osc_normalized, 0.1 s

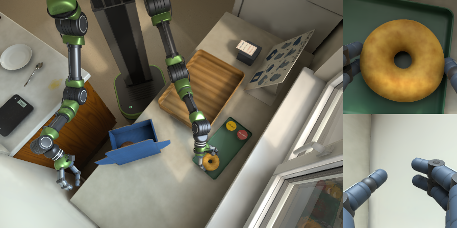R 824 -413 1011, 96 14 -24, 28 -50 82, 30, tips 0 -24 146, 12 22 147, -12 22 146. L 876 277 830, 46 34 -82, 59 -81 0, 95, tips 0 61 146, 12 -51 147, -12 -51 147. Base. Camera 1046 45 2120, -36 8 -93, 28 96 -3

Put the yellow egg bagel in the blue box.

[0.000, 0.000, 0.000, 0.000, 0.000, 0.000, 0.54, 0.000, 0.000, 0.000, 0.000, 0.000, 0.000, 0.000, 0.000, 0.000, 0.000, 0.001, 0.137, 0.000, 0.000, 0.000, -0.26, 0.000, 0.000, 0.000, 0.000, 0.000, 0.000, 0.000, 0.000, 0.000, 0.000, 0.000, 0.000]
